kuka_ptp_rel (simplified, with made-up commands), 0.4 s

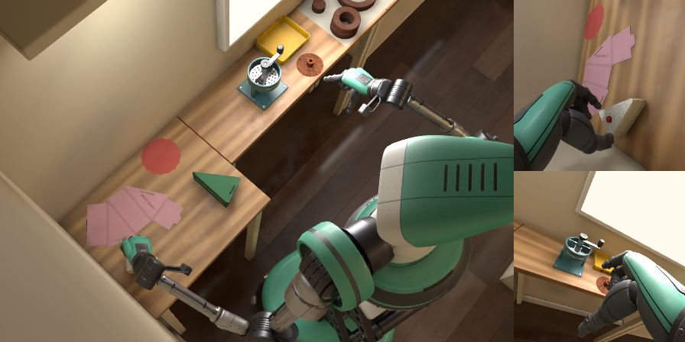R joints 12 41 -14 135 29 -75 37, 451 -159 210, 21 20 -96, 97 10 24, 72, tips 15 -12 123, 15 106 124, 6 43 74, -10 40 66, -21 39 60. L joints -11 31 42 102 49 -73 -62, 363 575 76, 9 39 -92, -90 42 10, 30, tips 15 -15 124, 15 -77 125, 6 -43 73, -10 -40 65, -21 -39 59. Torso joints 328. Base. Camera -61 517 1635, 28 -22 -93, -53 -85 4

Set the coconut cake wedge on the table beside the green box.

R: GRIP(71.6)
L: PTP_REL {A1 -0.02, A2 -0.39, A3 -0.42, A4 -0.80, A5 -0.18, A6 0.98, A7 -0.59}
L: GRIP(35.6)
L: SET_thumb({thumb_x -0.1, thumb_y 3.9, thumb_z 0.2})
L: SET_index({index_x -0.1, index_y -3.9, index_z 0.2})
L: SET_middle({middle_x 0.0, middle_y 0.0, middle_z 1.2})
